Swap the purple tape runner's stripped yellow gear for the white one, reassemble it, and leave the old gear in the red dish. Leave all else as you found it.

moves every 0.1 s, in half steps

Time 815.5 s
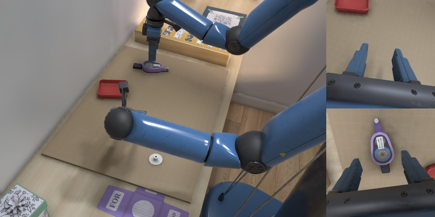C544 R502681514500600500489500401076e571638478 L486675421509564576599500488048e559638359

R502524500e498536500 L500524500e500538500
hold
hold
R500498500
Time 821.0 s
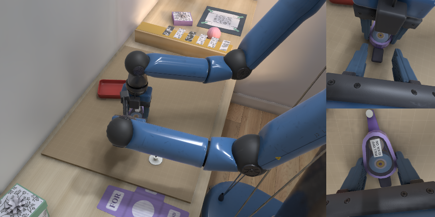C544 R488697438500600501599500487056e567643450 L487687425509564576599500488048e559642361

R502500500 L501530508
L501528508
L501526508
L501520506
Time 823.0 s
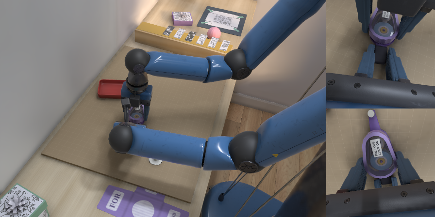C544 R489695438500600501599500487056e567643450 L487696427509564576599500488025e558641362

hold
R500498500
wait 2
R502486500
R504472501
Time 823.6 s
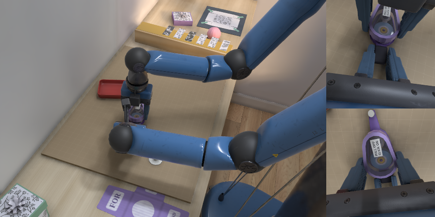C544 R489694438500600501599500487056e567643450 L487696427509564576599500488025e558641362

R519472503
R537482506
R558490511
R573498515
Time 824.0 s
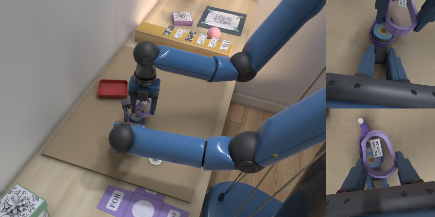C544 R494689439499600501599501487056e574646452 L487696427509564576599500488025e558641362

R573508515
R565516514
R546522509
R527526504
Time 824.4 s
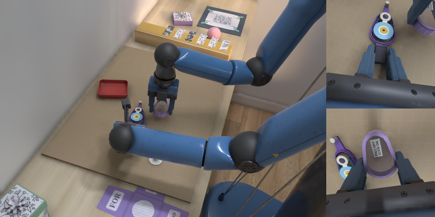C544 R510691443500600500599501487056e588651454 L487696427509564576599500489025e558641362

R510528502
R504530501
R500524500
R500516500500500500520
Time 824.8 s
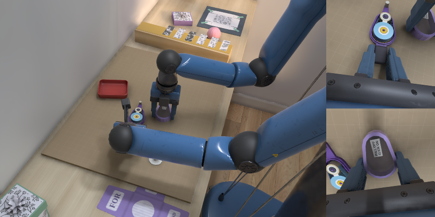C544 R512698443500600501599500487056e590652454 L487696427509564576599500488025e558641362

hold
hold
hold
hold
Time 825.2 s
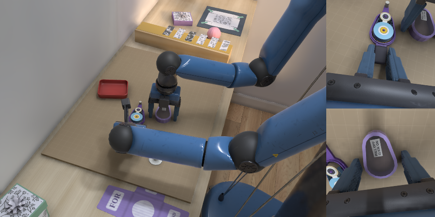C544 R512699443500600501599500487076e590652454 L487696427509564576599500488025e558641362

hold
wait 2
R500490500
R500480500
R500472500
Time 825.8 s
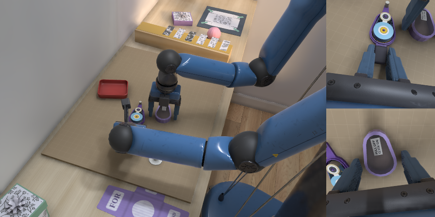C544 R512696443500600501599500487076e590652454 L487696427509564576599500488025e558641362

R498468498500500500480
R486466498
R469470497
R446476492
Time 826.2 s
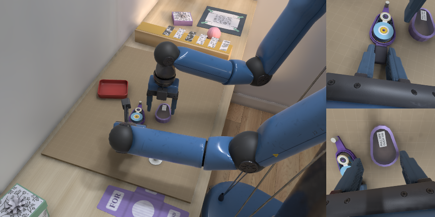C544 R508689443500600501599500487064e585650453 L487696427509565576599500488025e558641362

R432484490500498500500
R430494491
R436500492
R450504494 L500500500500500500500
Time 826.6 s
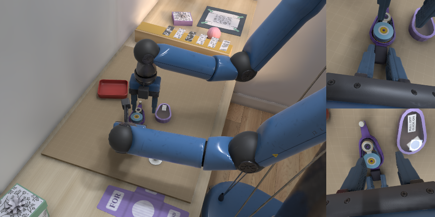C544 R493688441500600501599500488056e571645451 L487696427509564576599500488025e558641362

R467506495
R484504499
hold
hold
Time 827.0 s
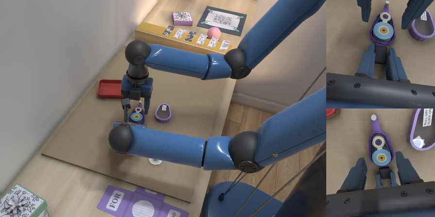C544 R489689440500600501599500488056e567642451 L487696427509564576599500488025e557641362

hold
R501514494
R500528488
R501530492
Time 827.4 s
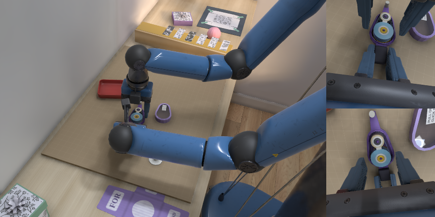C544 R489692438500600501599500488056e567643450 L487696427509564576599500488025e557641362

R502524498
R500518500498500500500
R500512500
R500506500
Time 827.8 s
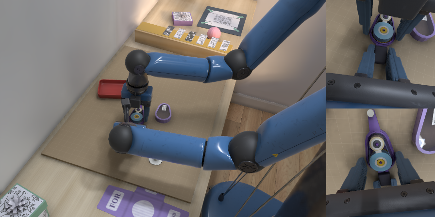C544 R489696438500600500599500488056e568643451 L487696427509564576599500488025e557641362

hold
hold
R500498500500500500481
hold
hold
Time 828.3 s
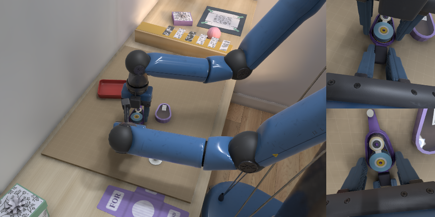C544 R489696438500600500599500488048e568643451 L487696427509564576599500488025e557641362

R500500500
hold
hold
R500498500501500506496
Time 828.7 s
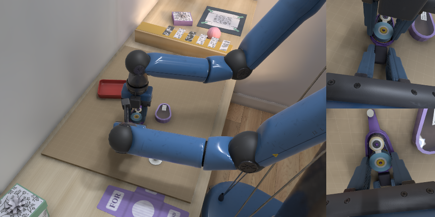C544 R489696438499600500599501488040e568643451 L487696427509564576599500488025e557641362

R500498500502500512500
R500496500502500516500
R500496500503500518500
R500494500
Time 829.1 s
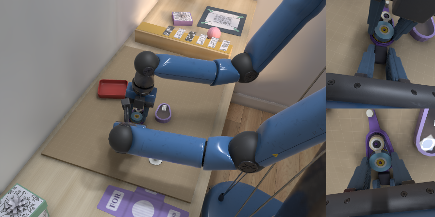C544 R489695438488599502598512488040e574646451 L487696427509564576599500488025e558641362

R500492500
R500492500499500494500
R500492500498500488500
R500490500498500484500
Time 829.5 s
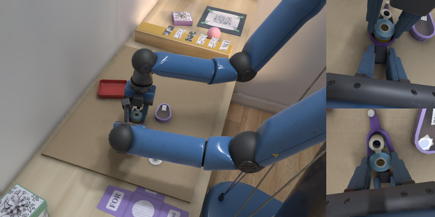C544 R489694438493600501599507488040e572645451 L487696427509564576599500488025e558641362

R500490500497500482500
R500492500
hold
hold
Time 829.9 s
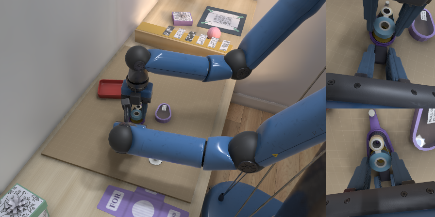C544 R489692438500600500599500488040e567643451 L487696427509564576599500488025e557641362

R502502500
R500504500
R500506500
R500508500
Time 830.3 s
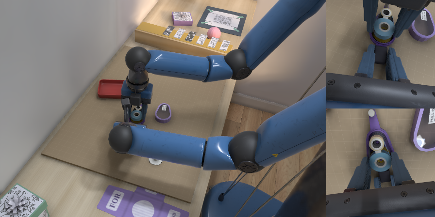C544 R489694438499600500599500488040e568643451 L487696427509564576599500488025e557641362

hold
hold
hold
R500504500
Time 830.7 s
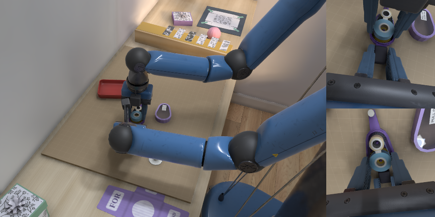C544 R489694438499600500599500488040e568643451 L487696427509564576599500488025e557641362

R500508500
R502510500
R500510500500500498500
R500504500499500492500
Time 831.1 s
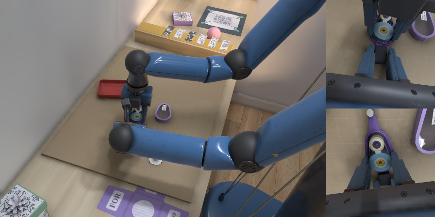C544 R489696438501600499599499488040e567643451 L487696427509564576599500488025e557641362

R500498500498500486500
R500498500497500482500
R500496500499500482500
R500496500
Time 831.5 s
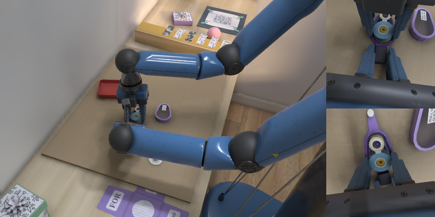C544 R489695438513599498598486488040e561638450 L487696427509564576599500488025e558641362

R500494500
R500492500499500506500
R500490500500500514500
R502490500503500518500
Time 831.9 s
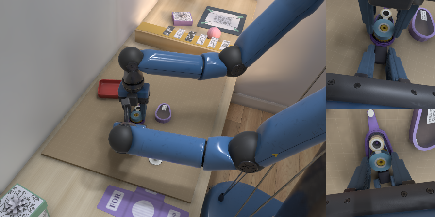C544 R489694438508600498599492488040e563640450 L487696427509564576599500488025e557641362

R500488500503500518500
R500492500502500510500
R500498500501500504500
hold
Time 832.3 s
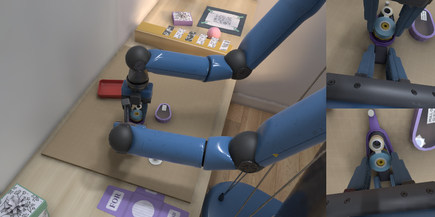C544 R489693438500600500599500488040e567643451 L487696427509564576599500488025e557641362

hold
R500502500496500503500
R500506500493500505500
R500508500495500507500
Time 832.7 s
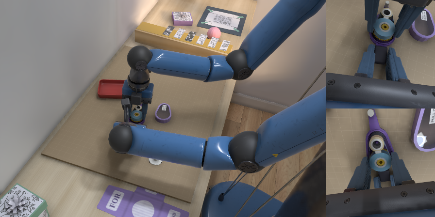C544 R489693438498600497599502488040e569643451 L487696427509564576599500488025e557641362

R500508500499500506500
hold
R500502500
hold
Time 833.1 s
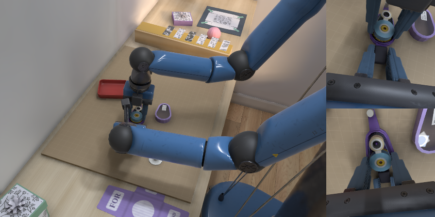C544 R489695438495600496599505488040e570644451 L487696427509564576599500488025e558641362

hold
hold
R500502500500498498500
R500506500
R500506500499500496500
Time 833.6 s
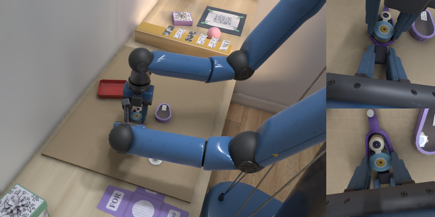C544 R489696438496600496599503489040e570644451 L487696427509564576599500488025e558641362

R500506500
R502502500501500504500
R502498500502500510500
R502496500502500512500
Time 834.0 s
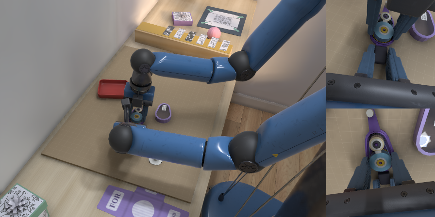C544 R489696438494600497599506488040e571645452 L487696427509564576599500488025e558641362

R502496500502500510500
R500494500501500506500
R500490500
R502488500
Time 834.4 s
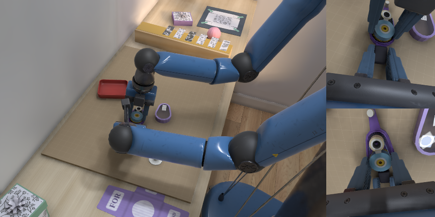C544 R489694438489599497599511488040e574646452 L487696427509564576599500488025e558641362

R502490500
R502490500
R502490500500500498500
hold
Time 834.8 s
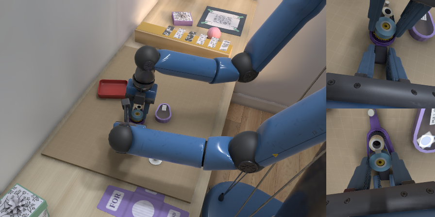C544 R489693438489599497599511488040e574646452 L487696427509564576599500488025e557641362

hold
hold
R500502500497500494500
R498506500496500490500
R498508500494500489500
